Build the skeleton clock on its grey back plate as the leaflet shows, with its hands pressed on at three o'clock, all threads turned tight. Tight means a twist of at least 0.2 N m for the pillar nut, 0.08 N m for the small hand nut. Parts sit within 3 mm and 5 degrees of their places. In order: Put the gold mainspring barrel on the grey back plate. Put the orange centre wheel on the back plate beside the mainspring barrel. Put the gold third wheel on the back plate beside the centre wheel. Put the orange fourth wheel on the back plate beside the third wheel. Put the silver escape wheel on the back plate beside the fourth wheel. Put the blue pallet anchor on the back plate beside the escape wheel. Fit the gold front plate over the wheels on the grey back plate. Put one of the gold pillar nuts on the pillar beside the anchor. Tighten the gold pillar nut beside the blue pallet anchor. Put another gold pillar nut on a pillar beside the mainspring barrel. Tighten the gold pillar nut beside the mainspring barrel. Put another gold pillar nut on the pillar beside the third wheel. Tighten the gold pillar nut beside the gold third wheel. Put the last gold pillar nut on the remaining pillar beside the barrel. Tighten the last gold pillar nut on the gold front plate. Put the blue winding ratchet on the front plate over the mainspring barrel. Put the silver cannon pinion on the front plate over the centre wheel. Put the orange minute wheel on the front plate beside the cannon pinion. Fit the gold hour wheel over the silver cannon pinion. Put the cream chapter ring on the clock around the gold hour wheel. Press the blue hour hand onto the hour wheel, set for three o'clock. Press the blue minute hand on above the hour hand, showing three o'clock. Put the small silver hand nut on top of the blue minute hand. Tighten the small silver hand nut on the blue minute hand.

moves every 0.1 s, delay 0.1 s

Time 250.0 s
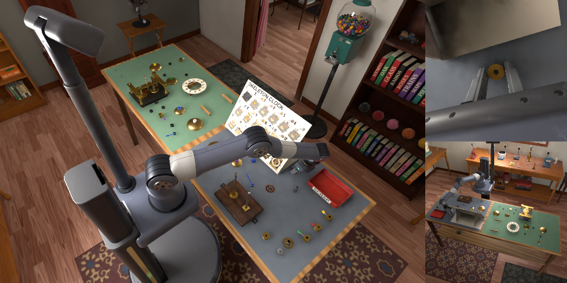C551 R601776429483596523580500559027e537683398

hold
hold
R499500499500500500492
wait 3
R499488500
R499474500
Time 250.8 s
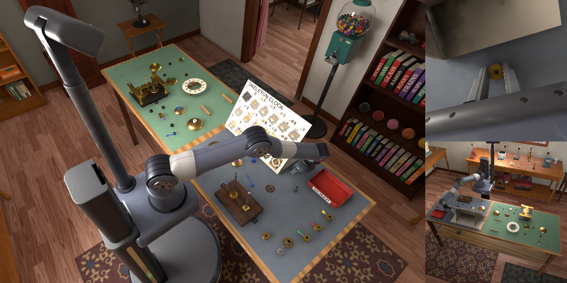C551 R601776428482596523580500559026e537683398

R500459500
R499452500
R499447499
R498446499
